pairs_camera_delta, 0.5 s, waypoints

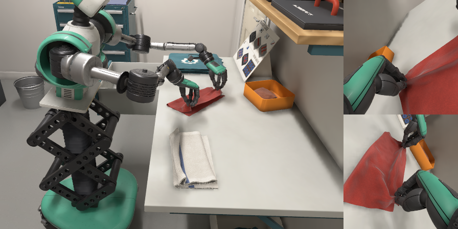R 85 -55 1405, 13 92 38, 84 -31 45, 0, tips 15 39 124, 21 51 126, 3 46 124, -13 47 122, -28 49 109. L 237 -138 1548, 15 91 38, -66 -19 73, 0, tips 16 -39 125, 21 -49 125, 3 -49 126, -13 -47 122, -28 -49 109. Base. Camera 1520, 2 -86 -51

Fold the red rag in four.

R: position x=-3 y=+20 z=+13 rotation rx=+7.2 ry=-8.0 rz=+5.2 thumb thumb_x=+7 thumb_y=+43 thumb_z=-26 index index_x=-3 index_y=-27 index_z=-14 middle middle_x=+3 middle_y=-9 middle_z=-6 ring ring_x=+0 ring_y=+1 ring_z=+0 little little_x=+0 little_y=+1 little_z=+0 | L: position x=-9 y=+17 z=+18 rotation rx=+7.2 ry=-6.4 rz=+5.9 thumb thumb_x=+6 thumb_y=-43 thumb_z=-27 index index_x=-3 index_y=+26 index_z=-14 middle middle_x=+2 middle_y=+13 middle_z=-8 little little_x=+0 little_y=-1 little_z=+1 | base forward=+0 left=+0 turn_left=+0.0
